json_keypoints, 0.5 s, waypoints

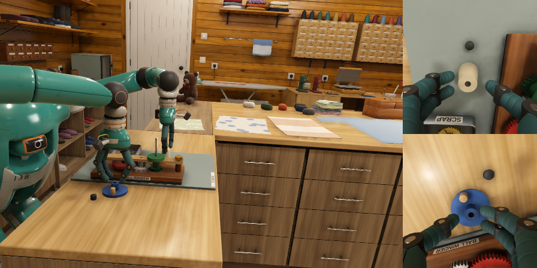R 511 -34 931, -1 0 -100, -100 -9 1, 29, tips 0 -24 146, 12 22 146, -12 22 147. L 541 221 952, 0 0 -100, 33 -94 0, 43, tips 0 30 145, 12 -29 146, -12 -29 147. Base. Camera 998 -664 1298, -33 90 -28, 93 36 6
{"right": {"points": [512.3, -34.2, 1051.1, 535.5, -32.1, 930.8, 486.9, -36.5, 931.3], "thumb": [0.0, -23.6, 145.8], "index": [11.5, 22.1, 146.1], "middle": [-11.5, 22.5, 146.7]}, "left": {"points": [540.5, 220.3, 1072.3, 551.1, 191.1, 952.3, 530.4, 250.1, 952.4], "thumb": [0.0, 30.4, 145.3], "index": [11.5, -29.1, 146.4], "middle": [-11.5, -29.5, 146.7]}, "base": [0.0, 0.0, 0.000]}

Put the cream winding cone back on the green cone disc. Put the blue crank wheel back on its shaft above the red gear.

{"right": {"points": [513.4, -33.6, 1028.8, 536.6, -31.4, 908.6, 488.3, -35.8, 909.0], "index": [11.5, 21.6, 146.2], "middle": [-11.5, 21.9, 146.6]}, "left": {"points": [539.9, 220.5, 1030.0, 550.7, 191.0, 910.0, 529.8, 250.5, 910.0], "thumb": [0.0, 30.5, 145.1], "index": [11.5, -30.0, 146.4], "middle": [-11.5, -29.2, 146.0]}, "base": [0.1, -0.1, 0.000]}
